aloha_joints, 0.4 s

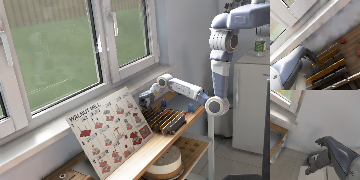R joints 74 84 -49 100 77 -96 18, 460 -374 422, 0 0 -100, 100 0 0, 96, tips 15 -12 123, 21 106 124, 4 106 125, -13 107 122, -28 104 102. L joints 87 16 -74 99 12 -57 5, 495 354 88, 16 4 -99, -96 -25 -16, 8, tips 15 -36 124, 24 -58 125, 6 -58 125, -10 -40 66, -21 -39 59. Torso joints 616. Base. Camera -590 1290 706, 74 -59 -33, -65 -75 -10
[1.527, 0.276, -1.294, 1.735, 0.211, -0.992, 0.085, 0.08, 0.015, -0.036, 0.124, 0.024, -0.058, 0.125, 0.006, -0.058, 0.125, -0.010, -0.040, 0.066, -0.021, -0.039, 0.059, 1.299, 1.473, -0.862, 1.750, 1.346, -1.678, 0.320, 1.00, 0.015, -0.012, 0.123, 0.021, 0.106, 0.124, 0.004, 0.106, 0.125, -0.013, 0.107, 0.122, -0.028, 0.104, 0.102, 0.616, 0.000, 0.000, 0.000]

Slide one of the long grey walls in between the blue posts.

[1.528, 0.283, -1.286, 1.679, 0.235, -0.936, 0.059, 0.08, 0.015, -0.036, 0.124, 0.024, -0.058, 0.125, 0.006, -0.058, 0.124, -0.011, -0.040, 0.066, -0.021, -0.039, 0.060, 1.299, 1.474, -0.862, 1.750, 1.346, -1.679, 0.321, 1.00, 0.015, -0.012, 0.123, 0.021, 0.106, 0.124, 0.004, 0.106, 0.125, -0.013, 0.107, 0.122, -0.028, 0.104, 0.102, 0.616, 0.000, 0.000, 0.000]
